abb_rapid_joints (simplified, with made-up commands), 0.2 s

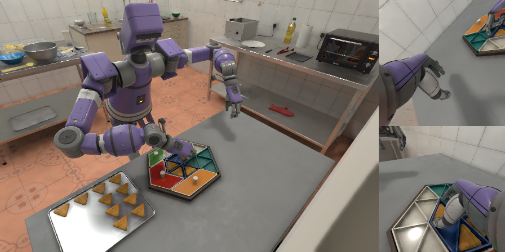R joints 86 48 -76 116 67 -47 43, 448 -15 920, -24 39 -89, 85 53 0, 40, tips 15 10 124, 15 86 125, 6 44 73, -10 41 64. L joints 93 88 -66 126 78 -56 21, 439 299 1008, 0 0 -100, -94 35 0, 50, tips 15 -15 125, 24 -79 126, 7 -79 125, -10 -40 66. Torso joints 434. Base. Camera 949 -449 1602, -58 53 -62, 66 75 2
T_ROB_R: MoveAbsJ [86.4,48.2,-75.7,115.8,67.4,-46.6,43.2], v10, fine, tool0;
T_ROB_R: g_MoveTo 39.9;
T_ROB_R: Set_thumb [14.7,9.6,124.2];
T_ROB_R: Set_index [14.8,85.5,125.4];
T_ROB_R: Set_middle [6.0,43.5,72.7];
T_ROB_R: Set_ring [-9.7,40.5,64.2];
T_ROB_L: MoveAbsJ [93.4,88.4,-66.3,126.3,78.2,-56.4,20.9], v10, fine, tool0;
T_ROB_L: g_MoveTo 49.7;
T_ROB_L: Set_thumb [15.0,-14.5,124.6];
T_ROB_L: Set_index [24.1,-79.3,125.9];
T_ROB_L: Set_middle [6.5,-79.1,125.5];
T_ROB_L: Set_ring [-10.1,-40.0,65.9];
Set_torso [434.0];
Set_base [0.0,0.0,0.0];

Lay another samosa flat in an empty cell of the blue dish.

T_ROB_R: MoveAbsJ [86.9,49.4,-75.4,116.7,67.9,-47.2,42.8], v40, fine, tool0;
T_ROB_R: g_MoveTo 39.1;
T_ROB_R: Set_thumb [14.8,9.0,124.2];
T_ROB_R: Set_index [14.8,83.5,125.4];
T_ROB_R: Set_middle [6.1,43.7,73.2];
T_ROB_R: Set_ring [-9.7,40.1,65.4];
T_ROB_L: g_MoveTo 49.4;
T_ROB_L: Set_thumb [15.1,-14.3,124.6];
T_ROB_L: Set_index [24.1,-79.4,125.9];
T_ROB_L: Set_middle [6.2,-79.0,125.4];
T_ROB_L: Set_ring [-10.1,-39.9,65.9];
Set_base [-0.1,0.0,0.0];
